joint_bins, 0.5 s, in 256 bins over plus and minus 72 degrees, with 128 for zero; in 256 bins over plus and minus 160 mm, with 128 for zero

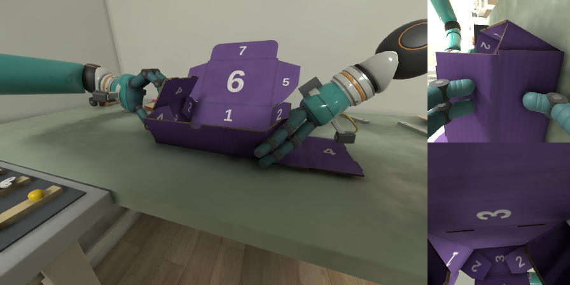R joints 79 57 -59 102 98 -45 -122, 515 -11 816, 8 74 -67, -99 14 4, 126, tips 0 -99 128, 12 87 139, -12 102 129. L joints 62 62 -36 68 146 -85 -96, 523 206 867, -17 -96 -24, 5 24 -97, 48, tips 0 33 129, 12 -32 130, -12 -32 130. Torso joints 396. Base. Head 13 25. Camera 187 21 954, 88 20 -42, 23 -97 0

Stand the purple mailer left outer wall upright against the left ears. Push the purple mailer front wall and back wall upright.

128 131 129 132 126 129 129 227 128 152 139 128 104 138 128 107 139 128 128 128 128 128 128 128 98 128 128 128 128 128 128 128 128 128 128 128 128 128 128 128
